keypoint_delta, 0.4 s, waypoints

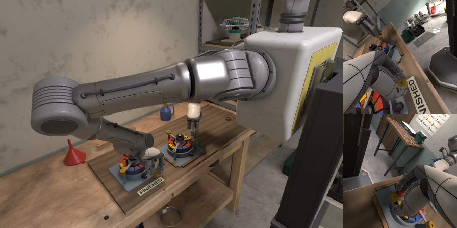R 103 585 893, -1 100 0, -25 0 -97, 40, tips 14 22 134, 25 79 136, 6 79 135, -11 44 71. L -96 645 670, 0 100 0, -72 0 -69, 16, tips 16 -32 134, 26 -65 135, 6 -64 135, -11 -44 65. Base. Camera 709, -2 47 88, 100 4 0

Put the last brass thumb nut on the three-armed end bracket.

R502458562517500488485500512t500499500i501501500m500500500r500500500 L541441553513501509489501493t502480493i498511496m500510496r500498496 B500500500
